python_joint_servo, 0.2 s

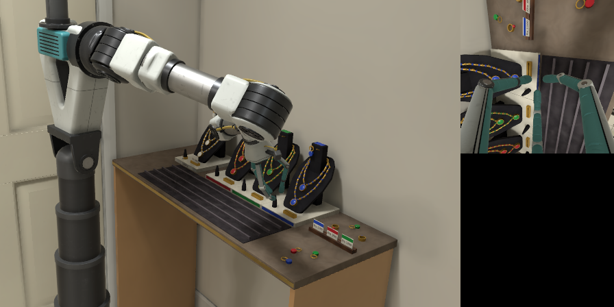R joints 56 77 -92 136 31 -66 -72, 477 -321 107, 44 -6 -89, -73 55 -40, 26, tips 0 -19 200, 17 10 200, -17 10 200. Torso joints 496. Base. Camera -651 -1277 722, 66 68 -32, 72 -69 4
arm.servo_j([0.978, 1.338, -1.602, 2.365, 0.533, -1.154, -1.253])
arm.gripper.move(0.026)
arm.move_thumb(0.000, -0.019, 0.200)
arm.move_index(0.017, 0.010, 0.200)
arm.move_middle(-0.017, 0.010, 0.200)
torso.move(0.496)
base.move(0.000, 0.000, 0.000)

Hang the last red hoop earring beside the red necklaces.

arm.servo_j([1.012, 1.444, -1.545, 2.290, 0.894, -1.118, -1.261])
